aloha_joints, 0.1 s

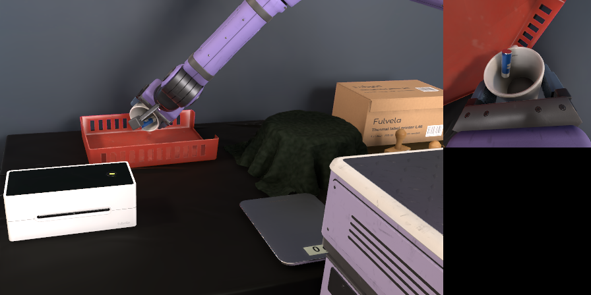R joints -24 75 28 75 45 -41 0, 933 440 90, 80 22 -55, 26 71 66, 77. Camera -238 666 485, 87 -31 -38, -32 -95 6
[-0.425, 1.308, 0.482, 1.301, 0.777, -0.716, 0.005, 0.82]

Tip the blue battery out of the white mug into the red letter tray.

[-0.459, 1.307, 0.446, 1.288, 0.799, -0.735, -0.061, 0.71]
